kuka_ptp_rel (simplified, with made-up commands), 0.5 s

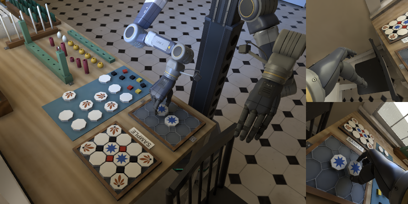R joints -4 42 -76 88 4 -92 79, 419 95 41, 0 0 -100, 100 0 0, 33, tips 16 14 125, 15 80 125, 6 44 63, -10 42 56, -22 42 51. L joints 73 45 -39 112 42 -104 4, 422 420 231, 0 0 -100, -98 -19 0, 96, tips 15 12 123, 21 -106 124, 4 -106 125, -13 -107 122, -28 -104 102. Torso joints 603. Base. Camera 952 539 741, -53 -49 -69, -71 71 4

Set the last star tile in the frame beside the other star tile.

R: PTP_REL {A1 0.67, A2 -1.38, A3 -1.84, A4 -1.74, A5 -1.10, A6 2.61, A7 1.89}
R: GRIP(18.0)
R: SET_thumb({thumb_x -0.2, thumb_y -2.0, thumb_z 0.3})
R: SET_index({index_x -0.4, index_y 1.4, index_z 0.1})
R: SET_ring({ring_x 0.4, ring_y 1.1, ring_z -0.7})
L: PTP_REL {A1 -0.02, A2 0.07, A3 0.04, A4 -0.01, A5 0.05, A6 -0.05, A7 0.03}
